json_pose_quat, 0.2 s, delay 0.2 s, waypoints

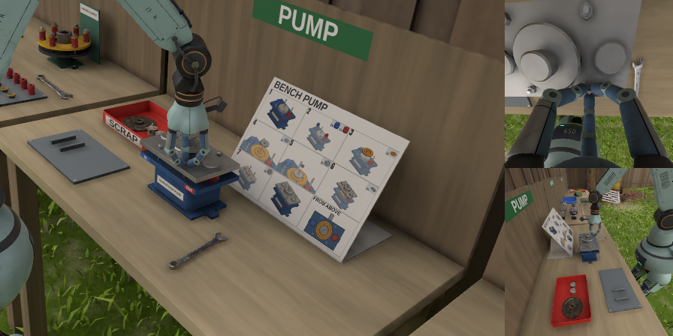R 399 -133 142, 6 6 -100, -53 -84 -8, 7, tips 0 -11 147, 11 6 146, -9 6 146. Base. Camera -324 -1022 758, 64 60 -48, 73 -68 12
{"arm": {"position": [0.399, -0.133, 0.142], "rotation": [0.036, -0.960, 0.278, -0.023], "gripper": 0.007, "thumb": [0.000, -0.011, 0.147], "index": [0.011, 0.006, 0.146], "middle": [-0.009, 0.006, 0.146]}, "base": [0.000, 0.000, 0.000]}

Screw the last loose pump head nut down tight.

{"arm": {"position": [0.400, -0.133, 0.140], "rotation": [0.043, -0.748, 0.662, -0.006], "gripper": 0.000, "thumb": [0.000, -0.005, 0.144], "index": [0.004, 0.003, 0.143], "middle": [-0.005, 0.002, 0.143]}, "base": [-0.001, 0.000, 0.000]}
